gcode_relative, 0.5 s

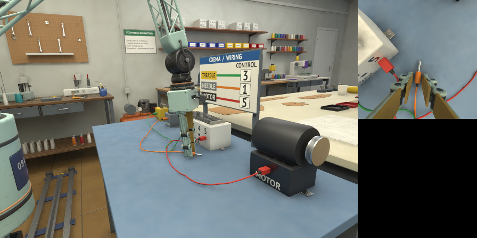R 709 -134 25, 6 -6 -100, -75 -66 0, 26. Camera 358 -787 334, 42 88 -24, 90 -44 -4

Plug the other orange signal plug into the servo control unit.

G91 G1 X0.2 Y-0.1 Z-0.6 A0.1 B0.2 C0.0 S0.4
